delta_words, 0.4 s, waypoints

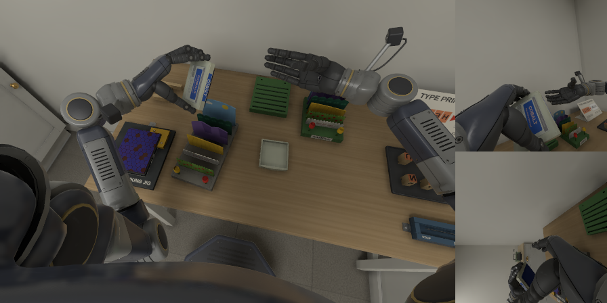R 117 328 404, -96 -28 -6, -19 47 86, 96, tips 15 -18 120, 21 107 124, 4 112 122, -13 112 119, -28 109 99. L -68 371 372, 84 52 15, -28 66 -70, 96, tips 14 14 122, 21 -107 124, 4 -106 125, -12 -105 122, -28 -102 103. Base. Head 12 62. Camera 657, 0 88 47, 100 0 0

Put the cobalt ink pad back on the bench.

R right 0 tipaway 0t500500500i500504498m500500500r500501500l500500500 L right 87 up 44 away 10 tipaway 10 cw 8 tipright 18 close 6t499486503i499508502m500504501r500505501 B500500500
